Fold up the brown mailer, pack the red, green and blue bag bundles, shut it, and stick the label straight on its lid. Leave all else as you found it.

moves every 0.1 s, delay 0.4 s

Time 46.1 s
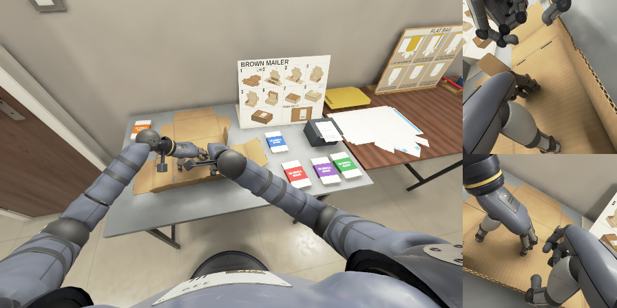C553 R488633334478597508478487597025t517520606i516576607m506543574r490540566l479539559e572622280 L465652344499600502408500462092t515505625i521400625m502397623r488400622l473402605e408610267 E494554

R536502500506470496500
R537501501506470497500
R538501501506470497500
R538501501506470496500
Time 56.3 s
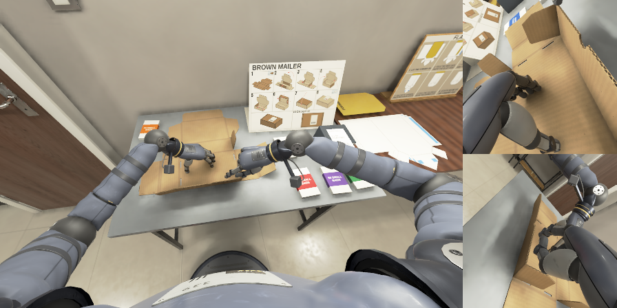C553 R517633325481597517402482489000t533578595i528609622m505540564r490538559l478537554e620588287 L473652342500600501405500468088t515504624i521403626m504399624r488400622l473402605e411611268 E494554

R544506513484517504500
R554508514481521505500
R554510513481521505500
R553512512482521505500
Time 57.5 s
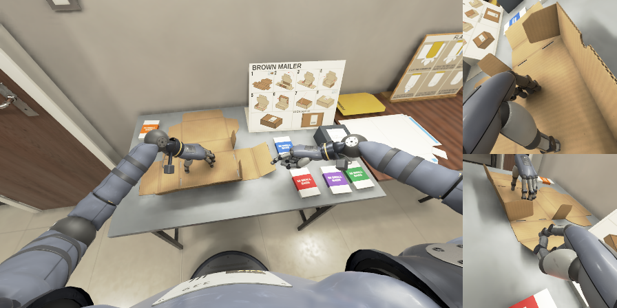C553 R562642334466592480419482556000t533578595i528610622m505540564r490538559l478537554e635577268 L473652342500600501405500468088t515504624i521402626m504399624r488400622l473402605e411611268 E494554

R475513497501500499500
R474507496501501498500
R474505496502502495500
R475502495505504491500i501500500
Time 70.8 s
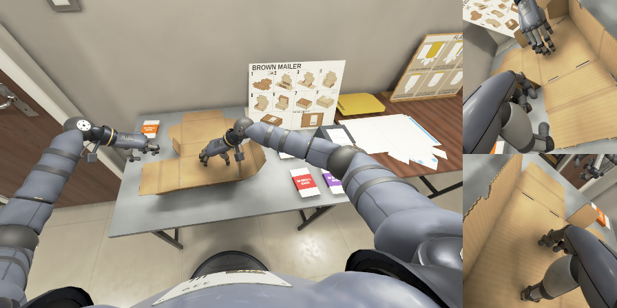C553 R490652347501600501400501499083t515502626i521596626m504604625r487600621l472599605e580593310 L422638342506600503407507464026t516482607i516425608m506456574r490460566l478461560e391599260 E494554

Rt500507501i500497500 L498528494499501500500
L502520501
Rt500508501i500496500 L506510503
Rt500507501 L507503503
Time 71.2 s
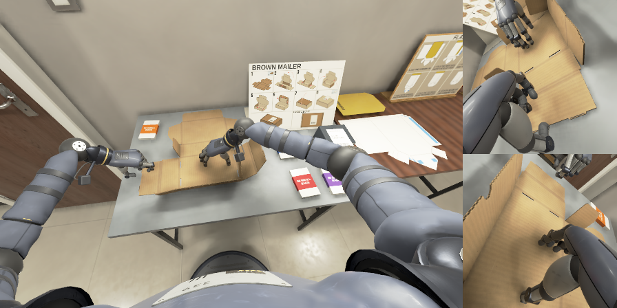C553 R491652347500600501400500499086t515500626i521596626m504604625r487600621l472599605e581593309 L418651331506600503406507468026t516482607i516425608m506456574r490460566l478461560e388601249 E494554

Rt500506500i500497500m501495501 L508502503
Rt500504500i500498500m501496501 L506502504
Rt500502500i500499501 L504502503
Rt500501500i500500501m500497501
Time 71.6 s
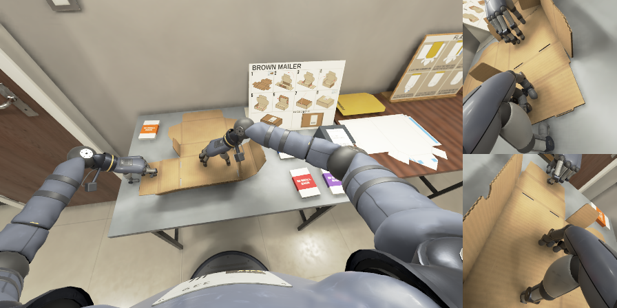C553 R491652347500600501400500499086t515500626i521596626m503604624r487600621l472599605e581593309 L419657331506600502405507468026t516482607i516425607m506456574r490460566l478461560e390603248 E494554

Rt500499500
Rt500498500i500501500 L502502503t500498499
Rt500497500 L502500503501500495500
Rt500498500 L501496503503500488500
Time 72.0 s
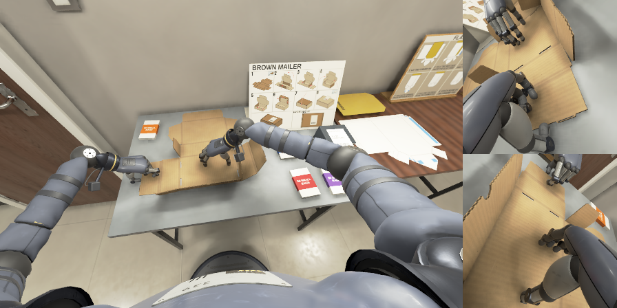C553 R491652348500600501400500499086t515499625i521596626m504604624r487600621l472599605e581593310 L421657331506600503405506468027t516483607i516425607m506456574r490460566l478461560e390604248 E494554

Rt500501500 L501493502505500482500
Rt500505500i500499500m501496501 L501492502506500480500t499497498
Rt500507501i500498500 L502492502506500482500
Rt500506501 L503492503505500484500
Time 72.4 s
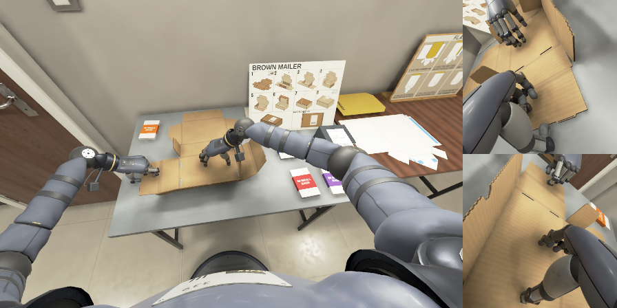C553 R491652347500600501400500499087t515499625i521596626m503604625r487600621l472599605e581593309 L421656331510599504406511468027t517483607i516425607m506456574r490460566l478461560e391604248 E494554

Rt500504501i500499500 L504493503504500486500
Rt500503500 L504494503504500488500t501496498
Rt500502500i500501500m500497501 L505495503503500491500
Rt500501500 L506495504
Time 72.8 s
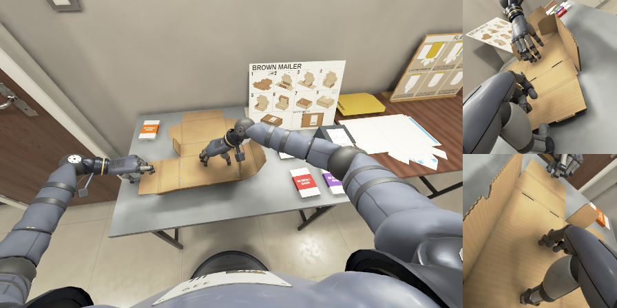C553 R491652347500600501400500499087t515498625i521596626m504604624r487600621l472599605e581593309 L421652331535593512412537470027t516483607i516425607m506456574r490460566l478461560e393607246 E494554

Rt501500500 L508496504e499499501
Rt500499500m501498501 L508496504
Ri500502500 L509496503t500498500
Rt500498500 L509496503
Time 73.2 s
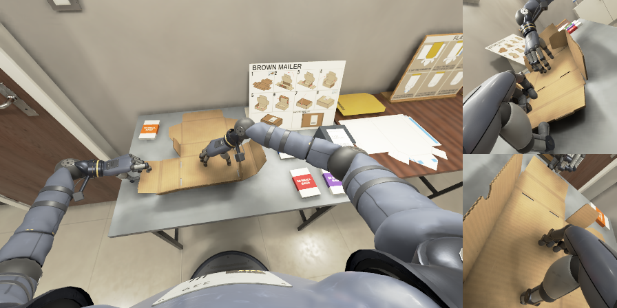C553 R491652348500600501400500499087t515498625i521596626m504603624r487600621l472599605e581593309 L421649331548586517418551472026t517481606i516425607m506456574r490460566l478461560e394608245 E494554

L512494504499501500500t499499500
Rt500499500 L516489505498501502500t499499500
Rt500503500i500500499m501497501 L522487506498500505500
Rt501506501i500498500m501496501 L525489507497500509500
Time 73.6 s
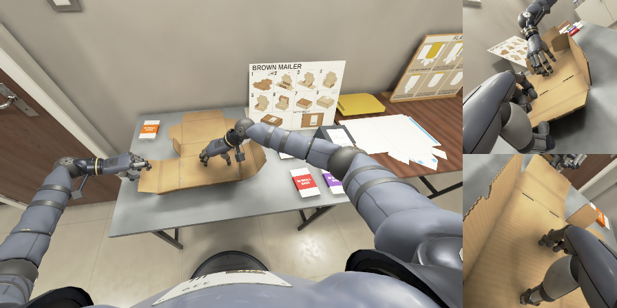C553 R491652348500600501400500499087t515498625i521596626m503603625r487600621l472599605e581593309 L422646331548586517418551472025t517481606i516425607m506456574r490460566l478461560e393608245 E494554

Rt501507501 L527493508496500511500
Rt501505501i500498501 L527497508495500512500t499500501
Rt501503500i500499500m500496501 L521498507495500512500t499501501
Rt500502500 L510498505495500513500
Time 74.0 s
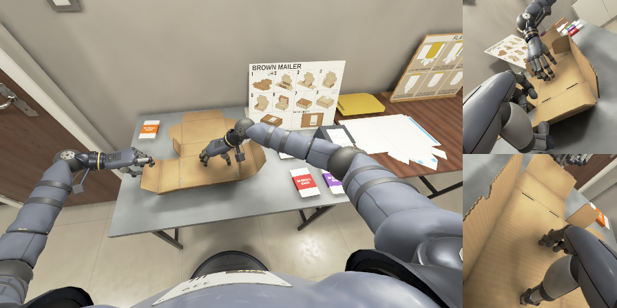C553 R491653348500600501400500499088t514497625i521597626m503604624r487600621l472599605e581593310 L428640332542589515415545472025t517480606i516425607m506456574r490460566l478461560e392606245 E494554

Ri500499500 L500495503495500514500t499501501
R504517499t500501500i500500501m500497501 L495493501495500514500t500501500
R504517499t501500500 L496493505493496509500
Rt500499500i500501500 L501495513490486499500
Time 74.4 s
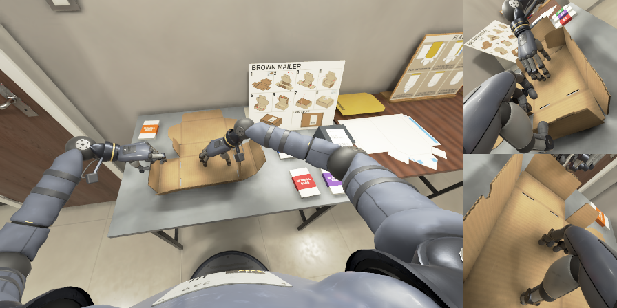C553 R491652347500600501400500499088t515498625i521597626m504604624r487600621l472599605e581593309 L436638334525596509409527469025t516480606i516425607m506456574r490460566l478461560e390604248 E494554

L505497519487479491500
L505497521486476488500
R504517499 L506497521487475488500
Rt500499500 L505497521487475488500
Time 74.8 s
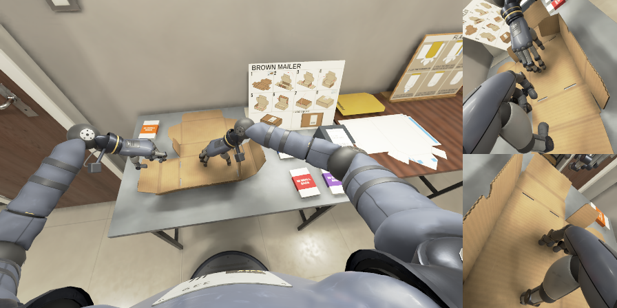C553 R491652347500600501400500499088t515498625i521597626m504605624r487600621l472599605e581593309 L434634334510600500407509463026t516482606i516425607m506456574r490460566l478461560e388599253 E494554

Rt500498500i500502500 L505498520487475487500
L505498520487475488500
Rt500499500 L506498519487476488500
Rt500502500i500499500m500496501 L506498519487476488500
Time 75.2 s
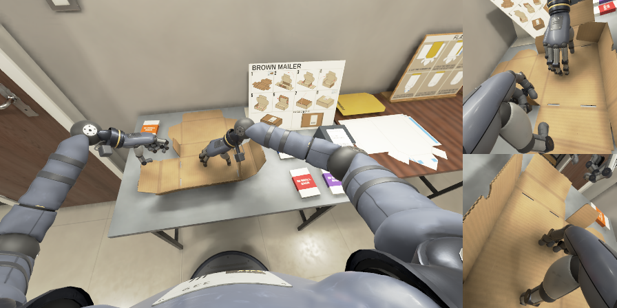C553 R491652347500600501400500499088t515497625i521597626m504604624r487600621l472599605e581593309 L438632342528595488428513432026t516482606i516425607m506456574r490460566l478461560e391601257 E494554

Rt500507501i500497500m501495501 L505498519487475488500e503503501
Rt500509501 L506498519487475488500
Rt500507501 L506498518487475487500
Rt500505501i500498501 L506499518486475487500
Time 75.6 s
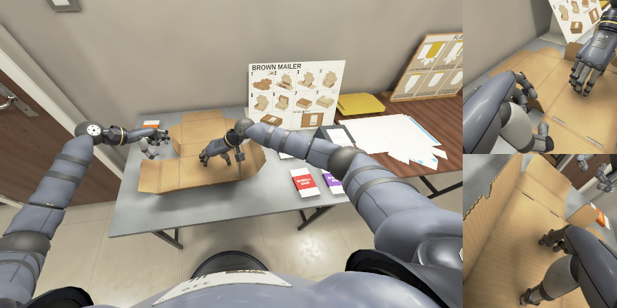C553 R491652347500600501400500499089t515497625i521597626m504604624r487600621l472599605e581593309 L441630349550585485459508409026t516482606i516425607m506456574r490460566l478461560e394604258 E494554

Rt500503500i500499500m500496501 L505499515489480490500
Rt500501500i500500501m500497501 L503499509494490495500
L500501504
hold
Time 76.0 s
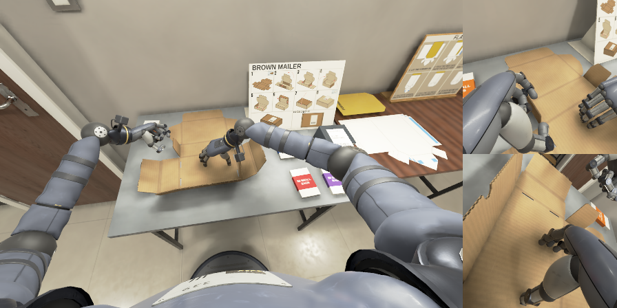C553 R491652347500600501400500499089t515497625i521597625m504604624r487600621l472599605e581593309 L444628356569572492495494400026t516482606i516425607m506456574r490460566l478461560e396605259 E494554

L499503502500500500500
Rt500504501i500499500m500496501
Rt500505501i500498500m500495501
hold
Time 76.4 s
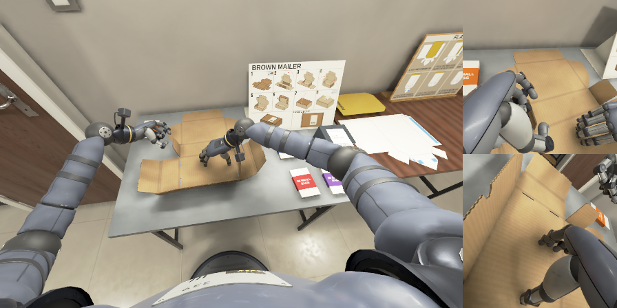C553 R491652347500600501400500499089t515498625i521597626m504605624r487600621l472599605e581593309 L446627359575566496508486401026t516482606i516425607m506456574r490460566l478461560e398606259 E494554

Rt501506501i500497500
L499503504
L498503504
Rt500505501i500498501
L499502503
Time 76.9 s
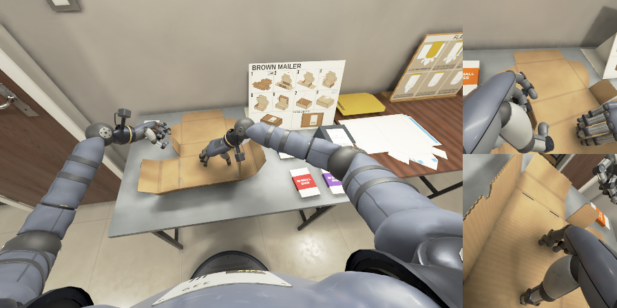C553 R491652347500600501400500499088t515498625i521597626m504604624r487600621l472599605e581593309 L446627359575566497508486401026t516482606i516425607m506456574r490460566l478461560e398607259 E494554

Rt500504500i500499500m500496501
Rt500505501i500498500
Rt501508501i500497500m500495501 Lt500501501i500498501m500500501
Lt501508508i499487505m499497510r500500503
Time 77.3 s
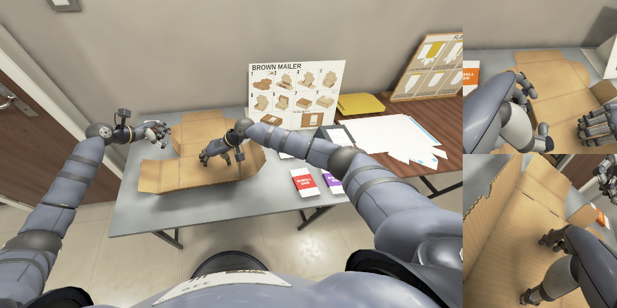C553 R491652347500600501400500499088t515498625i521597626m504604624r487600621l472599605e581593309 L445628360575566497508486401026t516482606i516425607m506456574r490460566l478461560e398607259 E494554

Lt501524514i501468507m498477533r499493526l501502511
Lt501539508i503458501m497439539r495460547l498483539
Lt497546492i505463495m499425524r493423538l493441541
Lt498532487m500435501r497423514l489416513
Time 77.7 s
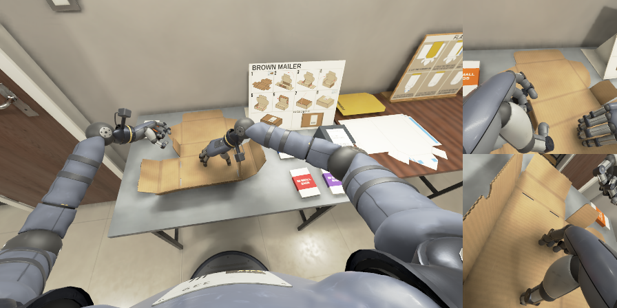C553 R491652347500600501400500499088t515498625i521597626m504604624r487600621l472599605e581593309 L445628360575566497508486401027t516482607i516423608m506456575r490460566l478461560e398607260 E494554

Li502489495r504447492l490432487
Lm500487494r504479491l498467479
Lr502490494l501490490
Rt500505501i500498501 L500509501499500500500t500501499r501496497
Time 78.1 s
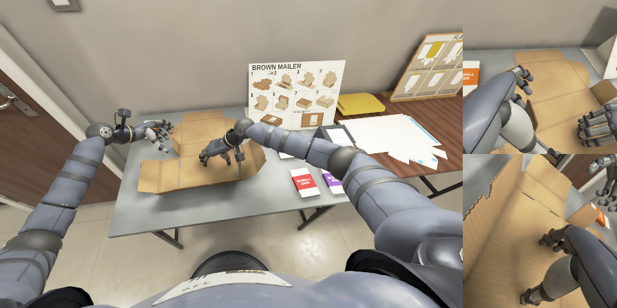C553 R491652347500600501400500499088t515498625i521597626m504604624r487600621l472599605e581593309 L445628360575566497508486401096t516525615i519378610m504391616r483406617l474427606e398607260 E494554

Rt500504501 L500523500496501500500t500500499
Rt500502500i500499500m500496501 L501533500494502500500l500499499
Rt500504500i500498500 L502534500495503499500
Rt501507501i500497501m501495502 L502530499
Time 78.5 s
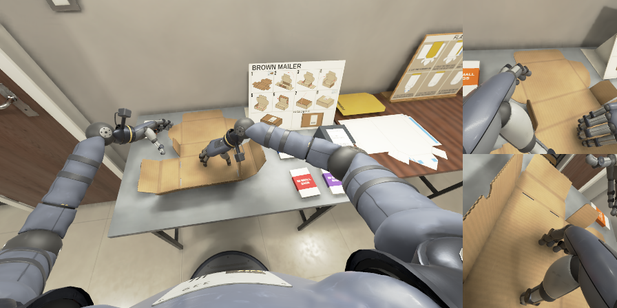C553 R491652347500600501400500499088t515498625i521597626m504604624r487600621l472599605e581593309 L445628360575566497508486401096t515536607i521371607m504370608r487370605l469376585e398607260 E494554

Rt500506501i500498501m501496501 L502526498
Rt500503500i500499500 L502519496499500501500
Rt500503501i500499500m500496501 L501510492
Rt500504501 L501501490500500500500
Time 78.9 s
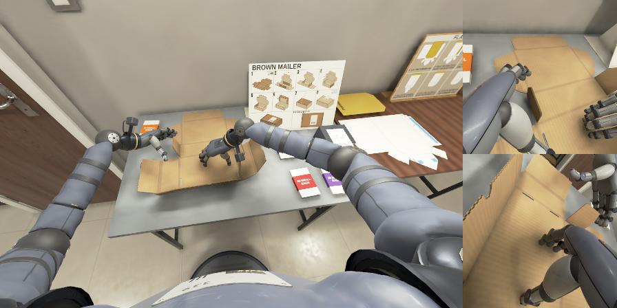C553 R491652347500600501400500499089t515497625i521597626m504604624r487600621l472599605e581593309 L446640358575565490504480402096t515536606i521371607m504370608r488369604l469375583e401609260 E494554

Rt500503500 L501495488
L502491487501500500500
Rt500504500 L503490487502499500500
Rt500503501 L504490486503497500500i500504503
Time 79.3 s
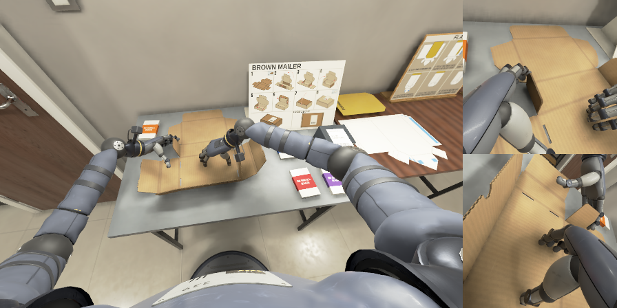C553 R491652347500600501400500499089t515497625i521597626m504604624r487600621l472599605e581593309 L447646355575566490504479402096t515536606i521371607m504370608r488369604l469375583e402611258 E494554

Rt500502501i499500500 L506491485503495500500i500505504
Rt500501500m500497501 L508493483503493500500m501504502
Ri500501500 L509495483502492500500i499506504m501506503
Rt500501500 L510497482501491500500i499506504m501507504
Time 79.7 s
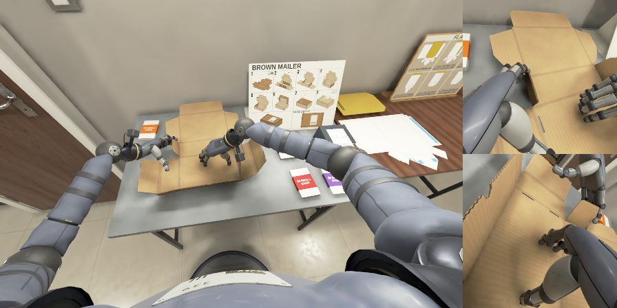C553 R491652347500600501400500499089t515497625i521597626m504604624r487600621l472599605e581593309 L448642349575566493506482402096t515536606i521367604m503367607r488369604l469375583e399611251 E494554

L511498482501491499500i497506504m503506504
Rt500500501 L511500482501491499500i496505504m504507504
Rt500499500 L510502482501492500500i495505503m504507504
L509504482501494500500i494503502m505508504
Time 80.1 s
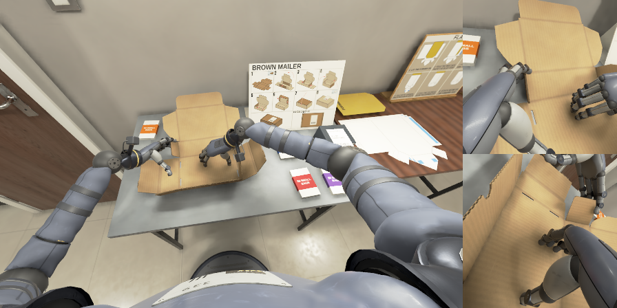C553 R491652347500600501400500499089t515497625i521597626m504604624r487600621l472599605e581593309 L451638343574567504517487402096t515536606i524369606m501367606r488369604l469375583e397612242 E494554

Rt500503500i500499500m500496501 L507506482501495500500m505508504
Rt500507501i499498500m500495501 L506508482501496500500i494500500
Rt500505501m500496501 L506509483501497499500i494499499m505509505
Rt500504500i500499500 L505509487501498499500i494498498
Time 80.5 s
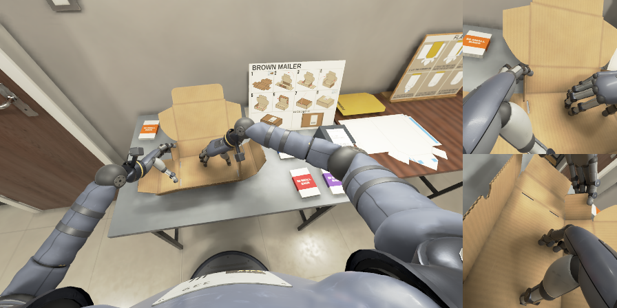C553 R491652347500600501400500499089t515497625i521597626m504604624r487600621l472599605e581593309 L455637336572567516529491405096t515536606i524373609m502367607r488369604l469375583e399615232 E494554

Rt500502500i500500501m500497501 L503506493i494497497m505510505
Rt500501500 L501504499499500500500i494496496m505511505
Rt500500501i500501500 Li494495495m505512505
Rt500499500 Li494494495
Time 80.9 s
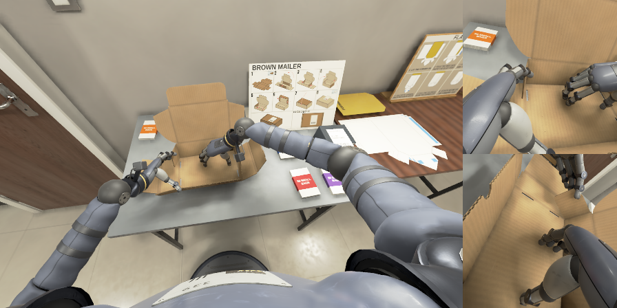C553 R491652347500600501400500499089t515497625i521597626m504604624r487600621l472599605e581593309 L457639329571567522535494406096t515536606i522375610m503367607r488369604l469375583e402617222 E494554

Rt500501500i500500499 Li494493495m505513506
Rt500504500i500499500m500496501 Li494492494
Rt501509501i500497501m500495501 L501504500498500503500m506514506
Rt501507501 L501506498497501510500i493492493m506515506
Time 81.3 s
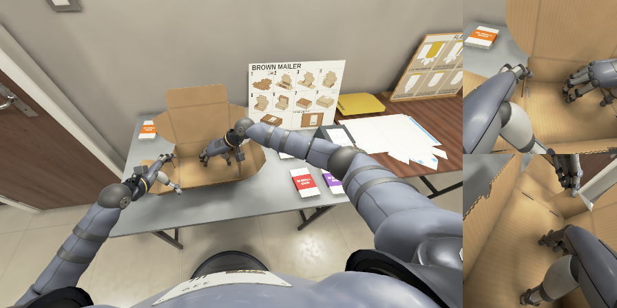C553 R491652347500600501400500499088t515497625i521597626m504604624r487600621l472599605e581593309 L458639328571567523535494407096t515536606i522375610m503367607r488369604l469375583e403617219 E494554

Rt500504501i500499500m500496501 L502508496496502515500i493492493m506516507
Rt500503501 L501509495496501516500i493492493m505517507
Rt500502500 L501509495496501517500i493492493
Rm500497501 L501508495496501517500m505517507
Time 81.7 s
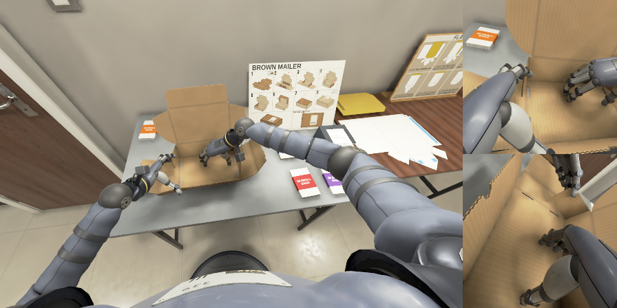C553 R491652347500600501400500499089t515497625i521597626m504604624r487600621l472599605e581593309 L457640327568570522536495407096t515536606i522373609m503366606r488369604l469375583e403618220 E494554

Rt500501500i499500500 L503507498497498513500
Rt500501500 L506505502498491507500
Rt500500501i500501500 L508504505499486502500m506515506
L508503506499485500500m506514506e530515503
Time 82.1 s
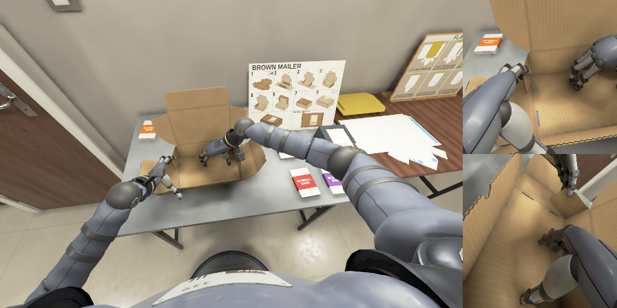C553 R491652347500600501400500499089t515497625i521597625m504604624r487600621l472599605e581593309 L457643325549586518535500406096t515536606i522370607m503369607r488369604l469375583e406619222 E494554

Rt500499500 L508504506499484500500i491494494e530513503
Rt500501499 L508504507500484500500i490494494m505513505e533513503
Rt500506501i500498501m500496502 L508504507500483499500e535512503
Rt501509501i499496501m500495501 L508504507499483499500i489493493m506512505
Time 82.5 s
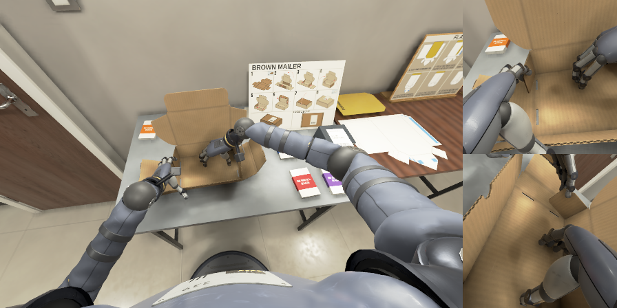C553 R490652347500600501400500499089t515497625i521597625m504604624r487600621l472599605e581593309 L459644325538590522546502411096t515536606i523370607m504371609r488369604l469375583e414624224 E494554

Rt501507501i500497501 L508504507499483500500t501500501i488493493e530508508
L508505507499483500500m506512505e522505512
L506505506500486500500i487492492e512502512
L502505504501491500500i486492492e503501508
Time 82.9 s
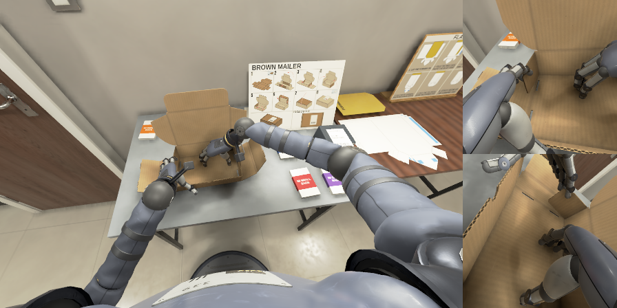C553 R491652347500600501400500499089t515497625i521597626m504604624r487600621l472599605e581593309 L463644328532590530564503423096t515536606i524372608m504371609r488369604l469375583e426629226 E494554

Rt500505501 L500505502500495501500i485491491e499500504
Ri499498500m500495501 L498504502500497500500
Rt500504500m500496501 Li484491491
L498503501
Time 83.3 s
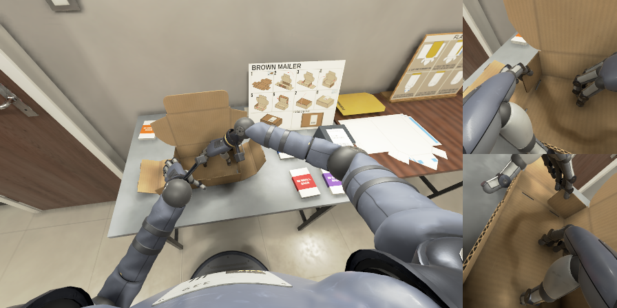C553 R490652347500600501400500499089t515498625i521598626m504605624r487600621l472599605e580593309 L466645330525590536577505436096t515536606i524372608m503369609r488369604l469375583e434631230 E494554

Rt501503500 Li483491490m507513504
Ri500499501 L499503501499497499500
Rt500499501i500501501r500501500l500501499 L499504500498496498500i483491489m508514504
Rt500496500i500503500m500498501r500503500l500502499 L500504499498495498500i482491489
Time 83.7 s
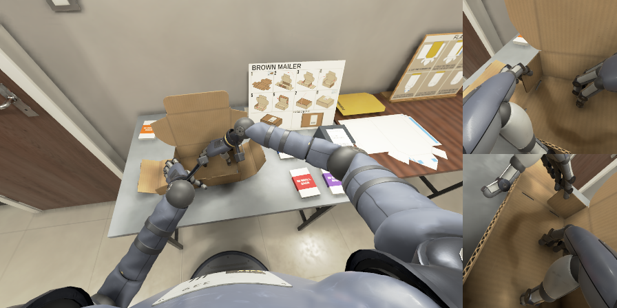C553 R491652347500600501400500499089t514497625i521598626m504604624r487600621l472599605e581593309 L466646330524590538577506437096t515536606i524372608m503369608r488369604l469375583e433631231 E494554

Rt500494499i500505499 L500504499498494498500e503501503
R503510499t501494498i500506498 Lt500500499m508516505e500500504
R503498499t501494499i500506499m500496502l500502499 Li481491489m509516505
R504480498t501495499i500504499e506485507 Li480491490m509517506
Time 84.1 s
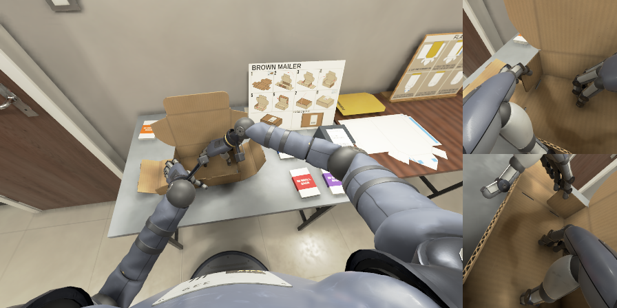C553 R491652347500600501400500499089t515497625i521597627m504604624r487600621l472599605e581593309 L467646330524590537578505438096t515536606i523371607m503368607r488369604l469375583e434631231 E494554

R505460496t500499500m500494502e511477510 Lt500499500i481491489
R508449494t500502500i500499500m500499500 L501502499499498498500m510516506
R515450493t500502501i500498501 Li485494491
R527458495m500502499 Lt500500501m511517507
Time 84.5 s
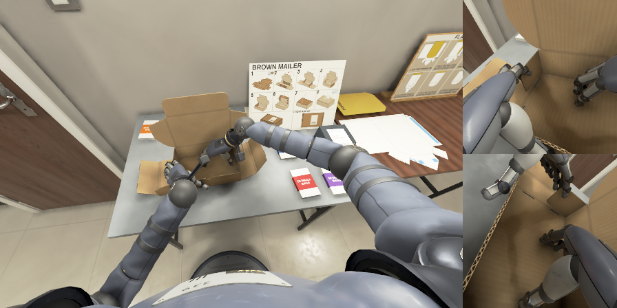C554 R492651346502600500400502499096t515490624i521604625m504604625r487603621l472602604e582593309 L467646329523590538580505440096t515537605i521371607m502368607r488369604l469375583e434631232 E494554

R540469498499499501500 Li486494492
R550478500499499503500 Lm512517507
R554482501499499503500 Li487495492
R554485502499499504500
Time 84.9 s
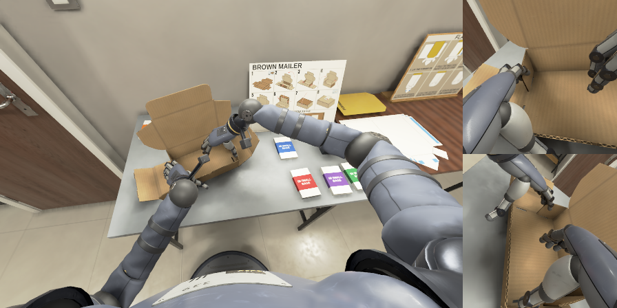C554 R497631344504600501400504499096t515492624i521603625m504601626r487603621l472602604e588583311 L467646329522590537581504442096t515536606i519368606m502369607r488369604l469375583e435631232 E494554

R554489503499498505500e538490474 Li487495493
R555494503499497507500e535491472 Li488494493m513517507
R557500504499497509500
R556508506498496511500 Li488495493
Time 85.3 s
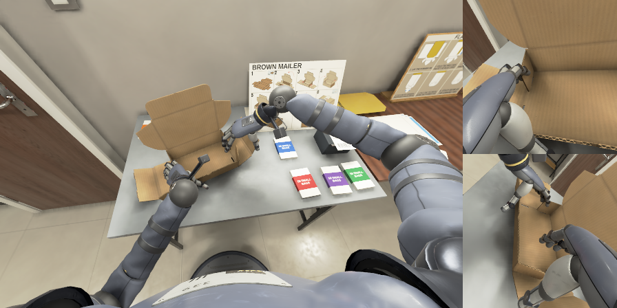C554 R518621344500600500400500497096t515491624i521602625m504603625r487603621l472602604e605578305 L467646329522590537581504442096t515536606i519369606m502369607r488369604l469375583e435631232 E494554

R553519507498494514500 Li488495493m513518507
R546530507498493518500
R539541505498492521500 Li488494493m513517507
R526537503499493518500 Li488494493m513517507
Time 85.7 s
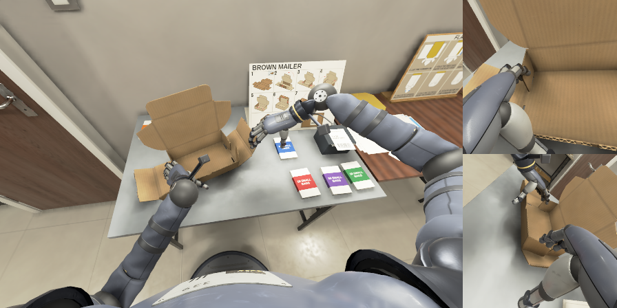C554 R541620345488599499401488494096t515491624i521602625m504603625r487603621l472602604e620575293 L467646329522590537581504442096t515536606i520369606m503369607r488369604l469375583e435631232 E494554

R511520501
R501505501500499501500 Lt500500499i488494493m514517507
hold
Li488494493
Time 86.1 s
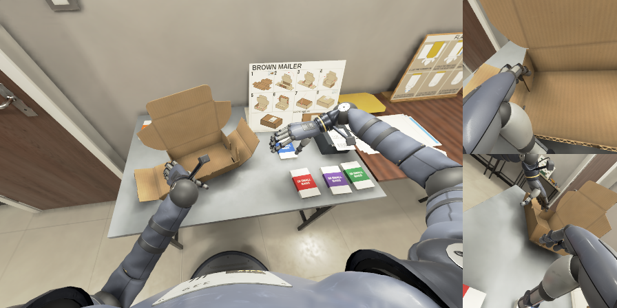C554 R559633348462592493409461485096t515491624i521602625m504603625r487603621l472602604e623582286 L467646329522590537581504442096t515536606i520370607m503370608r488369604l469375583e435631232 E494554

R500500500500500500500
R489498494501498496500 Lt500500501
R470495483503495490500e506491500
R455489479504494486500e503489505
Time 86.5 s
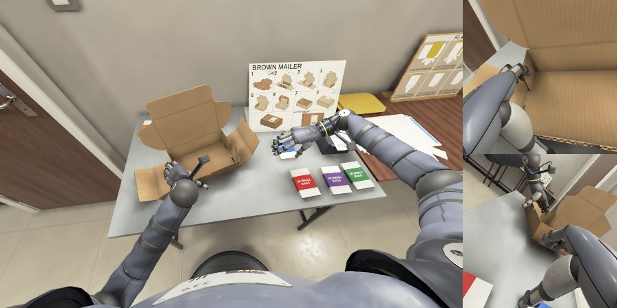C554 R560635348459591492411458483096t515491624i521602625m504603625r487603621l472602604e621586286 L467646329522590538582504442096t515537605i521371607m504370608r488369604l469375583e436631232 E494554

R451484482504494487500e495491513 Lm513516506
R450482488504494488500e486494521
R451483492503494489500e480495526
R450484494503495490500 Li486493492m512516506
